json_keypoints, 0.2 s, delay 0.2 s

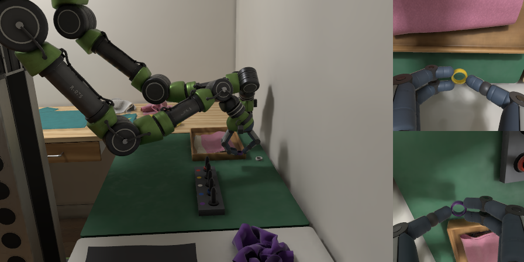R 649 -11 53, 0 0 -100, -100 6 0, 17, tips 0 -19 129, 12 16 131, -12 15 130. L 718 222 53, 3 0 -100, 7 100 0, 16, tips 0 20 129, 12 -15 131, -12 -13 131. Base. Camera 465 -1064 509, 3 94 -33, 100 -4 -2
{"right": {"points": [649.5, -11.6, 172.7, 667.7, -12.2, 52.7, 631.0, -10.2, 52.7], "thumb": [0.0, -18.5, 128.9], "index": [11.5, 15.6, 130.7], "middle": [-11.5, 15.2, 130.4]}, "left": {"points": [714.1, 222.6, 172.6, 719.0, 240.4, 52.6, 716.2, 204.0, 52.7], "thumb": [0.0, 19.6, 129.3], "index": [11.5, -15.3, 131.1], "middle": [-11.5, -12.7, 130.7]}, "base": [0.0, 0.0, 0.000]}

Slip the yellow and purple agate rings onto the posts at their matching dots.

{"right": {"points": [644.3, -55.3, 192.1, 655.1, -56.1, 72.1, 633.2, -53.7, 72.1], "thumb": [0.0, -16.0, 127.8], "index": [11.5, 12.6, 129.5], "middle": [-11.5, 13.0, 129.3]}, "left": {"points": [685.8, 183.3, 188.6, 691.8, 192.8, 68.7, 686.5, 171.9, 68.7], "thumb": [0.0, 16.2, 128.1], "index": [11.5, -11.0, 129.0], "middle": [-11.5, -11.3, 129.9]}}
